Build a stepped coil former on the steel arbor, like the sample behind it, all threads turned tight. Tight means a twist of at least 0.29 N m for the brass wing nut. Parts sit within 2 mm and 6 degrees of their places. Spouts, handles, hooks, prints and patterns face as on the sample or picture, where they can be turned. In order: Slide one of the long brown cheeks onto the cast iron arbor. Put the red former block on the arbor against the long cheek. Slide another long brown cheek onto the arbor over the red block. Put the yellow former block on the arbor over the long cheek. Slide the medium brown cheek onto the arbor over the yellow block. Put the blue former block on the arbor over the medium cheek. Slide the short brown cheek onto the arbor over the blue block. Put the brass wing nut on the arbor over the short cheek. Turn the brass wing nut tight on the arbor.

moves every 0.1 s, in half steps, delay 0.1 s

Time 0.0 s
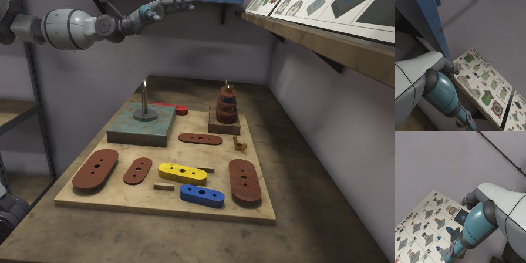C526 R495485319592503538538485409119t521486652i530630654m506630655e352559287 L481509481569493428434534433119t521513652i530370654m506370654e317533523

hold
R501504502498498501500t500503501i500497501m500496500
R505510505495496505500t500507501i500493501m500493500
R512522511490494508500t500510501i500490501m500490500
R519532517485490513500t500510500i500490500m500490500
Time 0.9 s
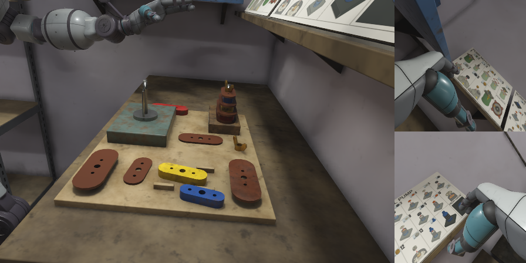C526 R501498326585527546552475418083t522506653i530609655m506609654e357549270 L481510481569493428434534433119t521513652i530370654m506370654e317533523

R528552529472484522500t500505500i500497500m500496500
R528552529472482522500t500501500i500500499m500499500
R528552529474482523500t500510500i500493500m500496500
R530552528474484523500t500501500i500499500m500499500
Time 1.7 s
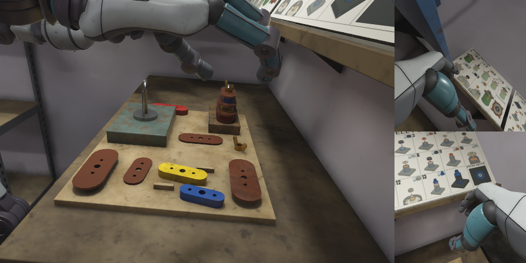C526 R513523339556570544579469447073t521511653i530605655m506605655e378532256 L481510481569493428434534433119t521513652i530370654m506370654e317533523

R530550532472484522500
R530552532474484523500
R530552532475484521500
R530554532475484521500
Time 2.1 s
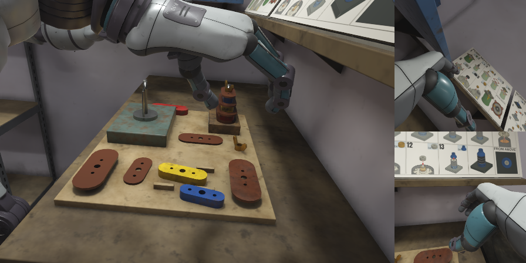C526 R518534344542583536588473460074t521511653i530605655m506605654e390528258 L481510481569493428434534433119t521513652i530370654m506370654e317533523

R530554532474484523500e569482522
R531552532474484523500e570480527
R531554532474484523500
R531554536473484520500
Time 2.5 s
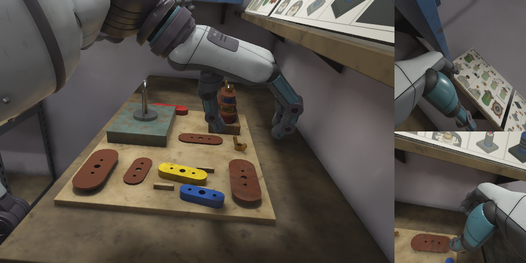C526 R523546350524594523595482476074t521511653i530605655m506605654e404525264 L481509481569493428434534433119t521513652i530370654m506370654e317533523

R529556534473484520500
R528556531475484521500
R523558524477486519500
R515562516479488518500e539492534
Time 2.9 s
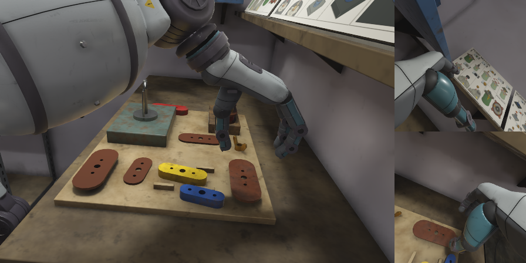C526 R528558356508599507599493489074t521511653i530605655m506605654e417524273 L481510481569493428434534433119t521513652i530370654m506370654e317533523

R506554508485492513500e524496522
R501540502e508502510
R498526500e497508503
R500512500
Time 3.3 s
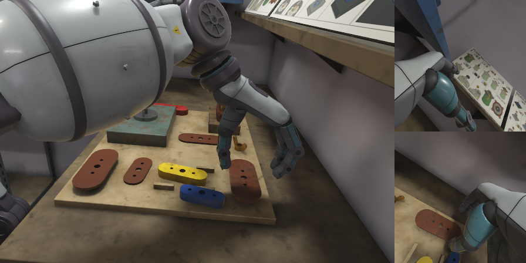C526 R529568357502600500600498493074t521511653i530605655m506605654e419524276 L481510481569493428434534433119t521513652i530370654m506370654e317533523

hold
R500500500
hold
R500504500500498500500
R501512502
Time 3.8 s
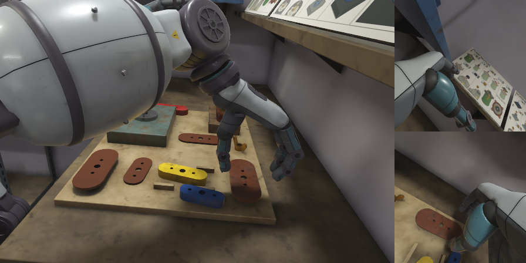C526 R529568357502600500600498493074t521511653i530605655m506605654e419524276 L481510481569493428434534433119t521513652i530370654m506370654e317533523

R503524503
R505532505500498500500
R505532505
R505524505
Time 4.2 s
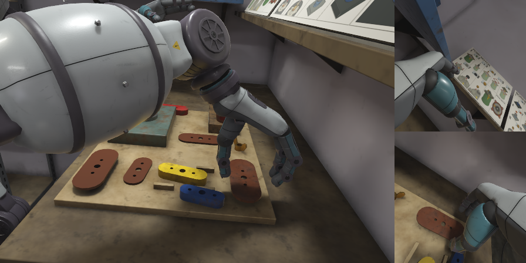C526 R530573358502600500600498495074t521511653i530605655m506605654e419526278 L481510481569493428434534433119t521513652i530370654m506370654e317533523

R503514503
hold
hold
hold
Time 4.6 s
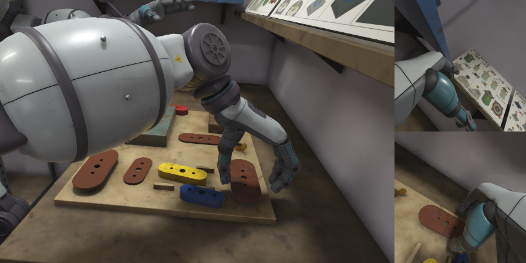C526 R530576358502600500600498495074t521511653i530605655m506605654e419527279 L481509481569493428434534433119t521513652i530370654m506370654e317533523

R500504500
R500508500
R500512500
R500512500
R500512500
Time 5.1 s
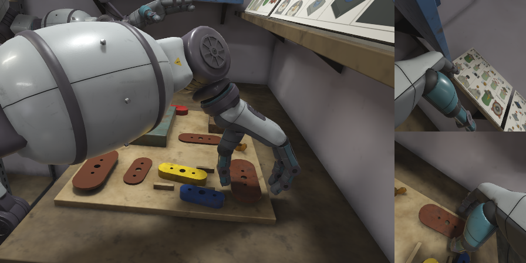C526 R530577358502600500600498495074t521511653i530605655m506605654e418527279 L481510481569493428434534433119t521513652i530370654m506370654e317533523

R500512500
R498512500
R498512500
R500510500
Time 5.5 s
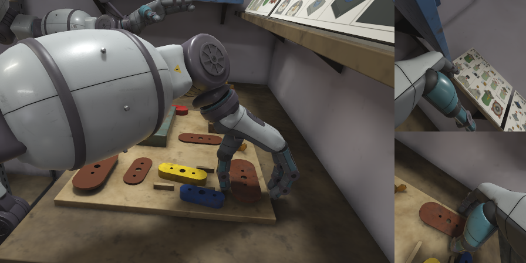C526 R530580358502600500600498495074t521511653i530605655m506605654e418528279 L481510481569493428434534433119t521513652i530370654m506370654e317533523

R500510502
R500500500
hold
hold
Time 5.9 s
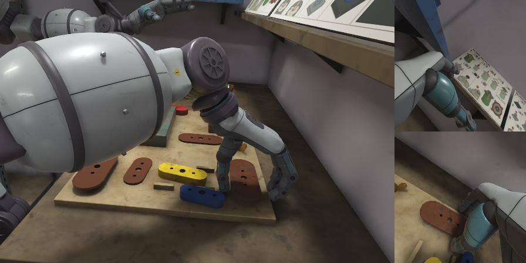C526 R530580358502600500600498495074t521511653i530605655m506605654e418528280 L481510481569493428434534433119t521513652i530370654m506370654e317533523

hold
hold
hold
R500498502t500503500i500498500m500498500
R500496502t500506500i500494500m500494500
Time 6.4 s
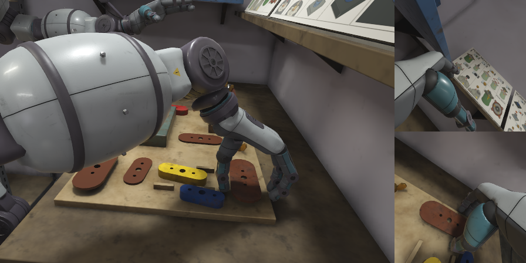C526 R530580358502600500600498495072t521512653i530604655m506604655e418528280 L481510481569493428434534433119t521513652i530370654m506370654e317533523

Rt500509500i500491500m500491500
Rt500511500i500490500m500489500
Rt500503500i500495500m500495500
Rt500498500i500499500m500499500
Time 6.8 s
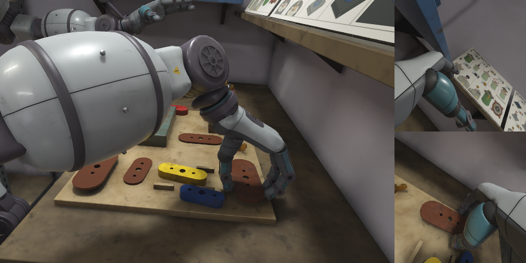C526 R530580358502600500600498495056t521519653i530595655m506595655e418528280 L481509481569493428434534433119t521513652i530370654m506370654e317533523

Rt501512499i500492499m500496499
Rt502528495i500483497m500492498
Rt503537491i500477495m500488497
Rt502534492
R500494500i499477495m500486497
